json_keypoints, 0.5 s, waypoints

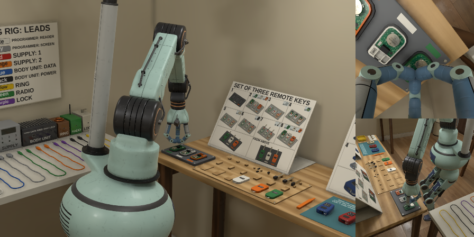R 328 488 41, 0 1 -100, -55 84 0, 0, tips 0 -7 134, 8 5 133, -7 4 134. Base. Camera -509 -1327 770, 40 87 -30, 91 -41 2
{"arm": {"points": [328.0, 487.1, 161.2, 333.9, 479.3, 41.2, 322.7, 496.4, 41.3], "thumb": [0.0, -7.2, 133.5], "index": [7.9, 4.8, 133.0], "middle": [-6.9, 4.3, 133.9]}, "base": [0.0, 0.0, 0.000]}

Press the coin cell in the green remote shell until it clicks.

{"arm": {"points": [318.7, 491.7, 132.4, 326.2, 485.6, 12.3, 311.4, 499.0, 12.4], "thumb": [0.0, -2.9, 131.0], "index": [3.5, 1.6, 130.6], "middle": [-1.6, 1.2, 130.5]}, "base": [0.0, -0.1, 0.000]}
